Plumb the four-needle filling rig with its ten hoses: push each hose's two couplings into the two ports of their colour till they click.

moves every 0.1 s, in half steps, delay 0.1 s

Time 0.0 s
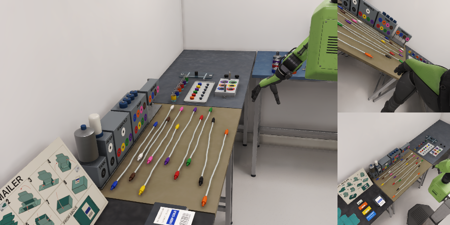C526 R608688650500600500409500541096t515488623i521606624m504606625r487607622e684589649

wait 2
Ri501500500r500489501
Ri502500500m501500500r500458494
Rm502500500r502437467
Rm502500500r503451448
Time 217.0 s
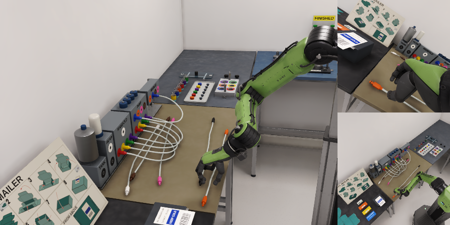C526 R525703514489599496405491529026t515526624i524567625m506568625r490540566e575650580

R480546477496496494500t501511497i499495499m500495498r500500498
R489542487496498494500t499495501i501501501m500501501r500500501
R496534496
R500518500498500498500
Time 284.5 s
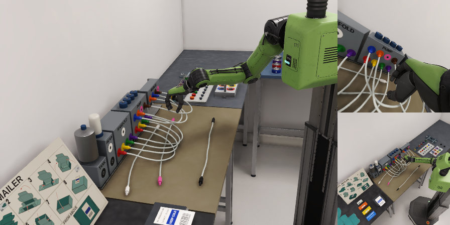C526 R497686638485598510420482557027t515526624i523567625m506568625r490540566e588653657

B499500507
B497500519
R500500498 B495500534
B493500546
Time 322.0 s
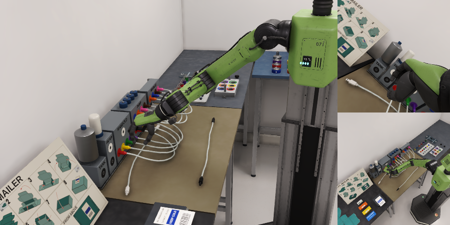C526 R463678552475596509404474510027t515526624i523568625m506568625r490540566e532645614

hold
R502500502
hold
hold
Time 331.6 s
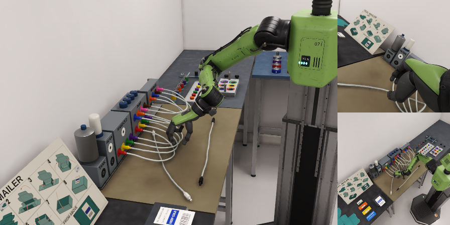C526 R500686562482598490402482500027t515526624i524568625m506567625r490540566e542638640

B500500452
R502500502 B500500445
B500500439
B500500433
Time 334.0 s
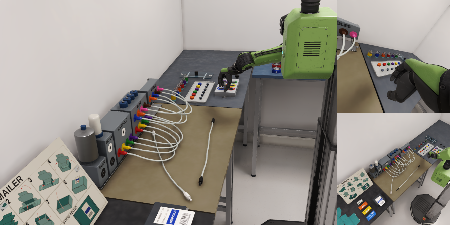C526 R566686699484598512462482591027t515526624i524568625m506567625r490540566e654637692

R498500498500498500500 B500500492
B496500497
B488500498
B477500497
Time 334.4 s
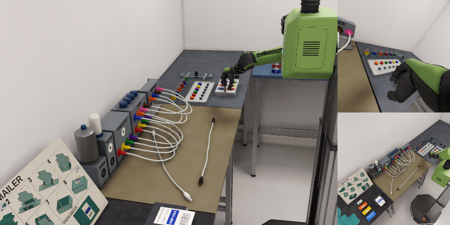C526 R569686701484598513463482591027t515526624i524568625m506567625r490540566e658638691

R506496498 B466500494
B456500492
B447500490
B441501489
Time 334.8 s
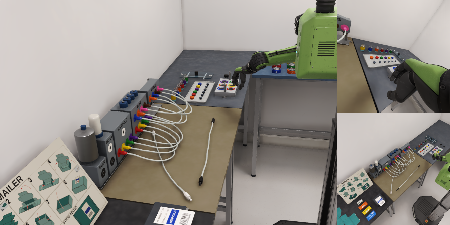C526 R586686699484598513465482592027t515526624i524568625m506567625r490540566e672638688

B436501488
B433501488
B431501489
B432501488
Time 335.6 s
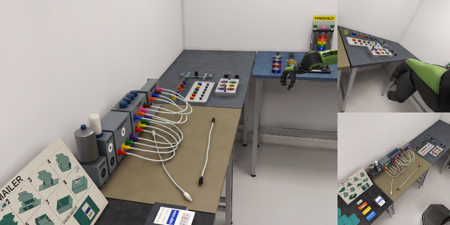C526 R648686689485598514471482594027t515526624i524568625m506567625r490540566e732637673

B464500492
B474500495
B485500497
B495500500
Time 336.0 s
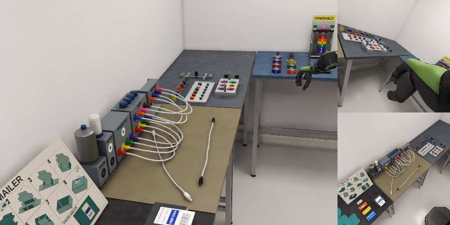C526 R664686686485598514473482595027t515526624i524568625m506567625r490540566e750637668

B502500506
B506500516
B509500526
R498500500 B511500535
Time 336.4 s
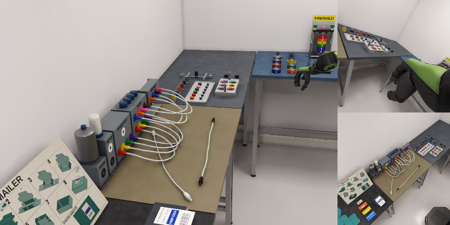C526 R659686685485598514470482594027t515526624i524568625m506567625r490540566e749637668

R496500500 B514501543
B517501551
R496500498 B519501557
B521501563
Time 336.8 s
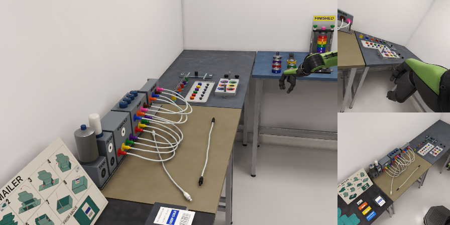C526 R637686677483598512458482589027t515526624i524568625m506567625r490540566e730638672

B524502570
B525502574
B526502577
R498500498 B527502579
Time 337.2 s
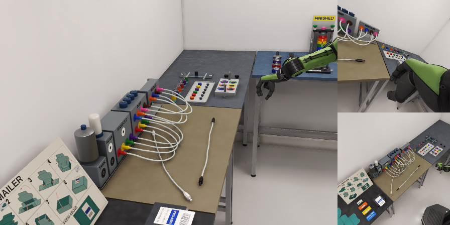C526 R604686659481598508440482578027t515526624i524568625m506567625r490540566e697638673

B528502582
B528502583
B528502584
B528502583
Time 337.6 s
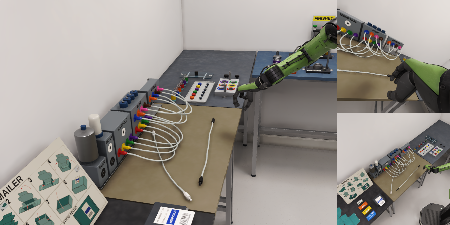C526 R572686630480598503423482562027t515526624i524568625m506567625r490540566e659638667

B527502580
B526502576
B525502572
B523502567
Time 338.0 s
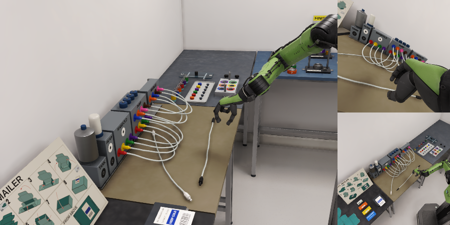C526 R548686595480598498411482542027t515526624i524568625m506567625r490540566e624639651

B521502561
B518502554
B516501546
R502498502 B513501537
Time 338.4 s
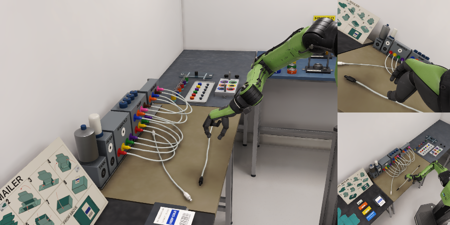C526 R536686566481598495405482525027t515526624i524568625m506567625r490540566e600639634

B510501530
B507501522
R502500502 B504501513
R502500504
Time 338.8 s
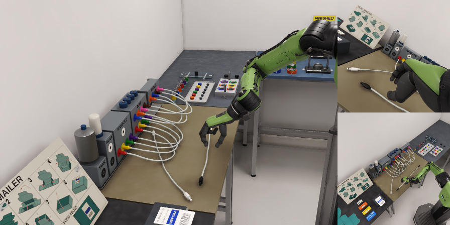C526 R532686552481598493403482518027t515526624i524568625m506567625r490540566e589638623

hold
hold
hold
hold
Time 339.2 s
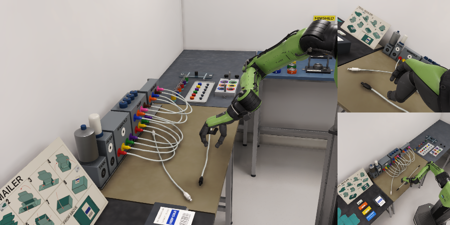C526 R532686553481598493403482518027t515526624i524568625m506567625r490540566e588638623

R488516493500500498500 B500500500
R477534488498500496500
R469552480499500492500
R468562474499500490500
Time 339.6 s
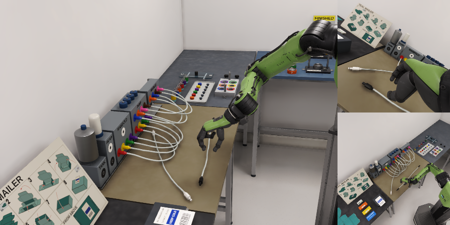C526 R529691551483598493403484518027t515526624i524568625m506567625r490540566e590642620

R476554472497498492500
R486536477496498494500
R495516490
hold
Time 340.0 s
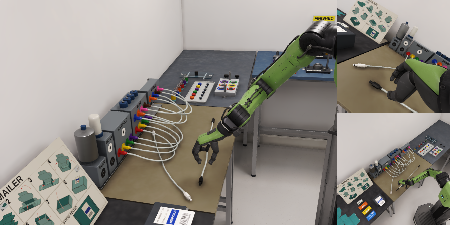C526 R525701546489599491402490517027t515526624i524568625m506567625r490540566e594654610

hold
hold
hold
hold
R489522485500498496500t500502500i500499500m500499500
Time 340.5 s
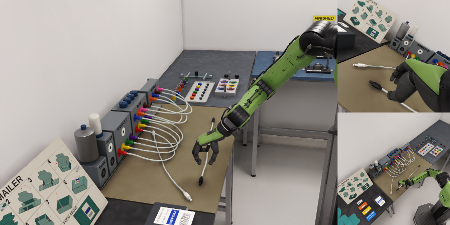C526 R525701546489599491402490517027t515526624i524568625m506567625r490540566e594654610

R478544472498498494500t501510498i499496499m500495499r500501498
R476550468496498494500t501504500i500499500m500498500r500501500
R482546473496498494500t501511497i499495499m500495498r500500498
R491540485498498496500t499495501i500501501m500502501r500500501
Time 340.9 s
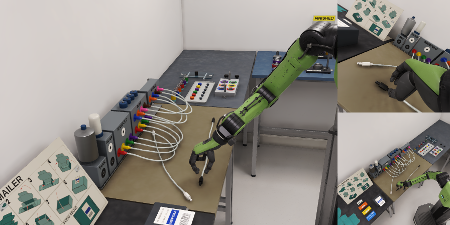C526 R521710540493599489401495516018t516532623i524565625m506564625r490541565e595660602

R496532496498498498500t499494501
R498520502
Rm500501500
hold
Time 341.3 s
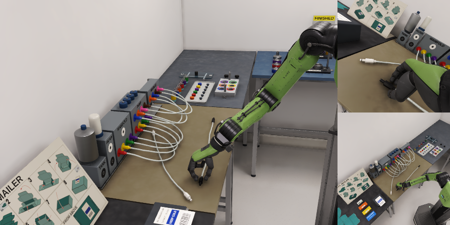C526 R520715539495599488401497515022t515529624i523566626m506565625r490541566e596662598

R500504500t500503501i500495500m500497501
Rm500496501
Rt501504500i500494499m500496500
Rt501506500i500494500m500495500
Rt501506500m500495500
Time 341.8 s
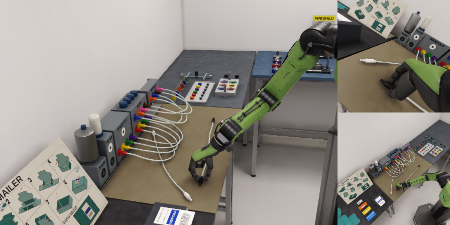C526 R520715539495599488401497515016t514530625i523561625m506561625r490541566e596663598

Rt501501500i500501500m500495500
Ri500501499m500495500
Rm500497500
Rt502513497i499493499m500497499r500500499
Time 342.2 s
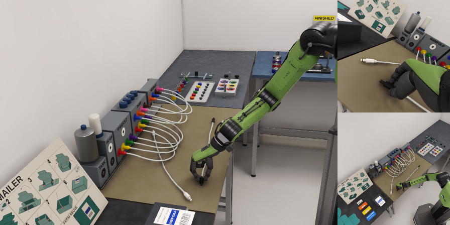C526 R521715539495599488401497515012t514531625i524560626m506556625r490541566e596663597

Rt503523493i498489497m499494497r500500497
Rt503528489i498486495m499490494
Rt503527489r500500497
Rr500500497
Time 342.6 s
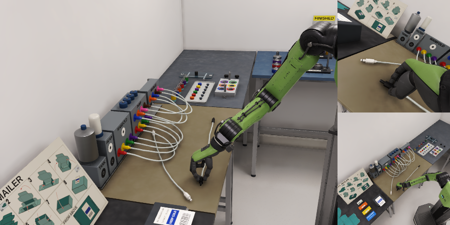C526 R520715539495599488401497514008t514534625i524558626m506555625r490541563e596663598

hold
Rr500500497
R500500502
R498470494500502502500r500501497
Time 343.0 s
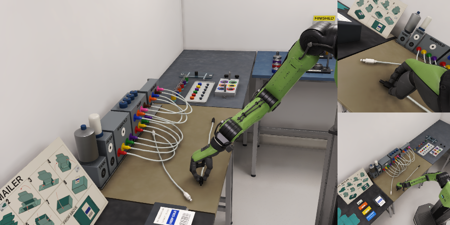C526 R520715539495599488401497515007t514534624i525558626m507555625r490541560e596663598

R495436480498502506500
R493406455491502509500t503523492i497488496m499490496r500501498
R494396435485504509500t503519494i497490497m499492497r500501498
R497396424481504509500r500501499
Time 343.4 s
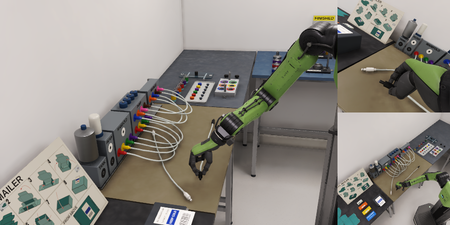C526 R519703534491599485402493516008t514534624i525558626m507556625r490542557e594662597

R497400420480502507500t503520493i498489496m499491496
R498402418478500506500
R500402418475500508500
R503400422473498508500
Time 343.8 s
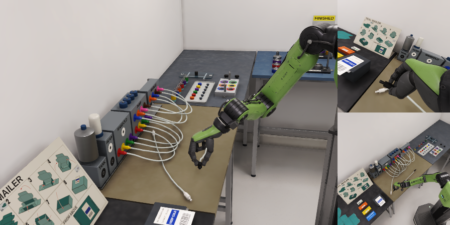C526 R518681517485595471402491519008t514534625i525558626m506556626r490543556e589663586

R507396426473498508500
R511394431474498506500
R512392435476496506500
R516390439475496508500
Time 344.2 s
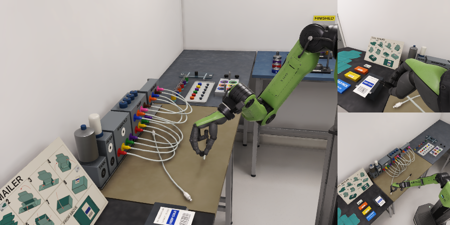C526 R519659501481586453403489520008t513534625i525558626m506556626r490543556e584664571

R520388443473496508500
R525386450473496508500
R529384456473494508500
R535384462475494508500
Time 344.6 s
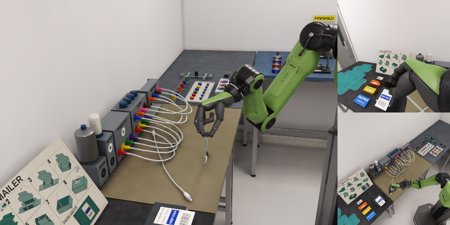C526 R523635488478575437403487519008t513534625i525558626m506556626r490543556e580661555

R538384467475492508500
R542384473473492508500
R541384481475494510500
R534394506481498513500
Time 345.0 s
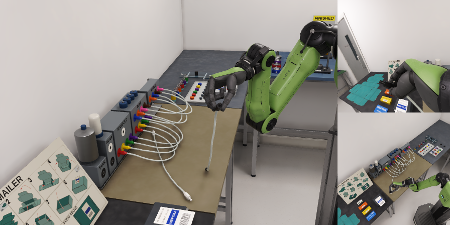C526 R531609481477560423403485517008t513534625i525558626m506556626r490543556e576654539

R518412533491504513500
R482468559509514511500
R447526577526522506500
R432560586534526502500
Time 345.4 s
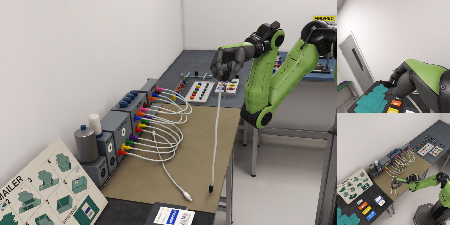C526 R534592486469553421405477521008t513534625i525558626m506556626r490543556e568645536

R432562588536526502500
R440556590538524503500
R448548589536524502500
R461534574530518502500
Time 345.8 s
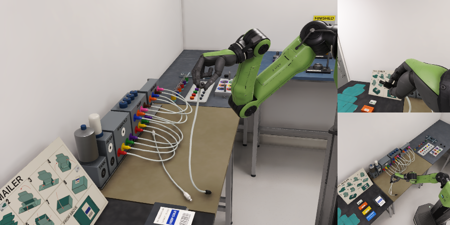C526 R519605506456570444410468531008t513534625i525558626m506557626r490543556e562645559

R472520552522512501500
R486510529
R495504510504504500500
hold
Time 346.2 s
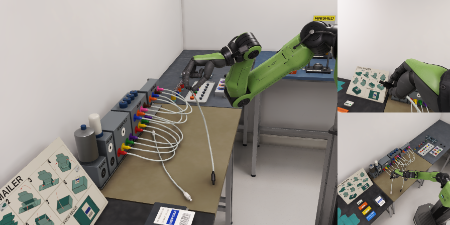C526 R512611518450577461414462534008t513534625i525558626m506557626r490543556e561643573

hold
hold
B505500495
B515500485
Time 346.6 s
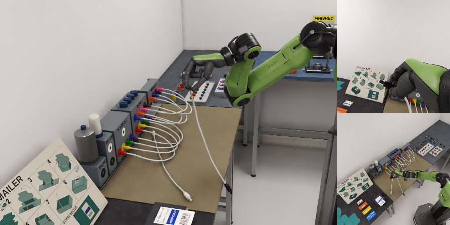C526 R512611518450578461414462534008t513534625i525558626m506556626r490543556e561643573

B528499472
B540499460
R492504495 B550498451
B557497443
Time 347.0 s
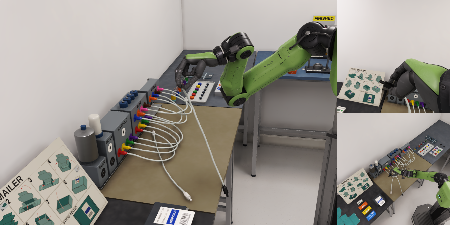C526 R504611522447577465417462540008t513534625i525558626m506556626r490543556e555643573

B562496438
R500500502 B565496437
B566496438
B563496440
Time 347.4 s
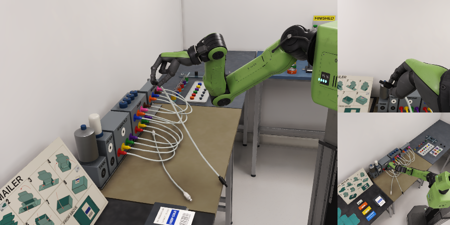C526 R482611535442578475425462554008t513534625i525558626m506556626r490543556e542643576

B557497445
B549497453
B540498462
B529499473
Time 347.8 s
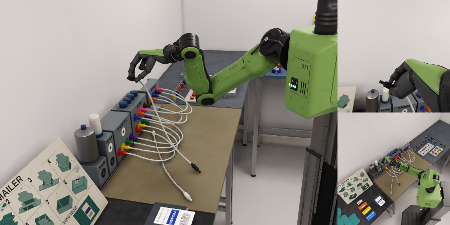C526 R464611550439578485435462566008t513534625i525558626m506556626r490543556e530643581

B516499486
R504496498
R506496498
hold
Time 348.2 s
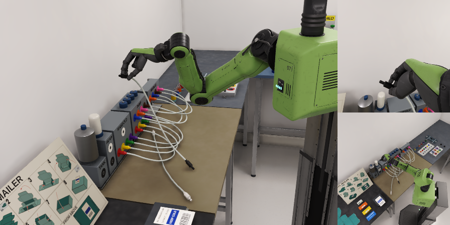C526 R458611555438578488439462569008t513534625i525558626m506556626r490543556e526643583

hold
R496502498500500500500
hold
hold
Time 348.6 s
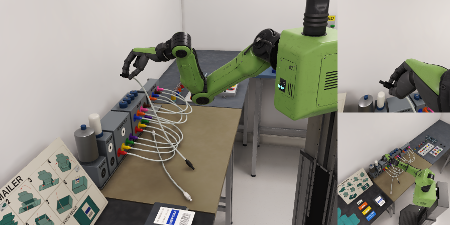C526 R459611555438578488439462569008t513534625i525558626m506556626r490543556e527643582

R504498500
hold
hold
hold
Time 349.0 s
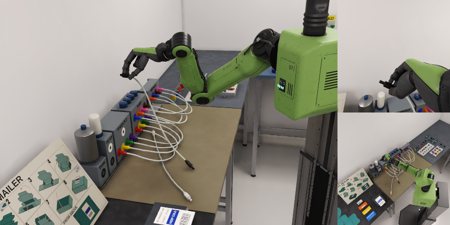C526 R459611555438577488439462569008t513534625i525558626m506556626r490543556e527643583

R498508498486508503500
R498516498470516506500
R496526500458522505500
R494532502452528505500
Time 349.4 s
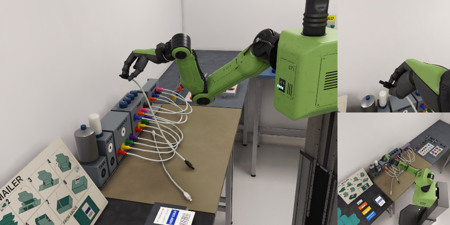C526 R459613555436575483443469576008t513534625i525558626m506556626r490543556e528644583

R490542503450530503500
R485550507452532501500
R481564513454536495500
R477578514457538489500
